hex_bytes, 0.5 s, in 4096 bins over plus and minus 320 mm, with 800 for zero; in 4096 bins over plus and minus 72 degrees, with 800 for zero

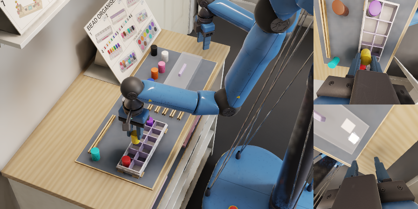R 195 1263 1572, 0 100 0, -37 0 93, 46. L -85 1236 1035, 0 100 0, 92 0 -39, 29. Base. Camera 1344, -1 72 69, 100 1 0

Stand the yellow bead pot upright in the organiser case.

8008008008008008008287FF7FF8CA80480B80FFEE800800800
